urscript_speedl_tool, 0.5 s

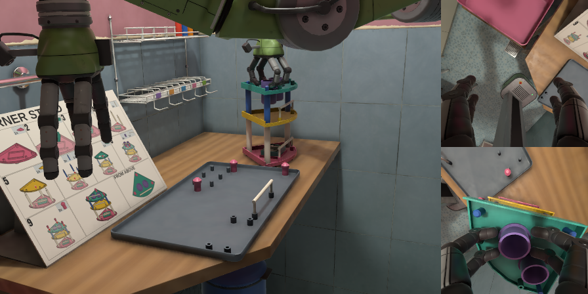R 141 174 1283, 1 100 0, -55 0 83, 48, tips 19 -32 131, 18 32 131, -18 32 131, -18 -32 131. L -182 140 517, 0 100 0, -10 0 99, 126, tips 18 74 147, 18 -74 147, -18 -74 147, -18 74 147. Base. Camera 409, -1 27 96, 100 4 0

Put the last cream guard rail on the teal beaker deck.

speedl(in_tool([0.077, -0.017, -0.072, -0.08, 0.00, -0.10]), a=5) # right
rq_move(157) # right
set_thumb([0.000, 0.000, 0.000]) # right
set_index([0.000, 0.000, 0.000]) # right
set_middle([0.000, 0.000, 0.000]) # right
set_ring([0.000, 0.000, 0.000]) # right
speedl(in_tool([0.000, 0.000, 0.000, 0.00, 0.00, 0.00]), a=5) # left
rq_move(0) # left
set_thumb([0.000, 0.000, 0.000]) # left
set_index([0.000, 0.000, 0.000]) # left
set_middle([0.000, 0.000, 0.000]) # left
set_ring([0.000, 0.000, 0.000]) # left
set_base([0.000, 0.000, 0.000])
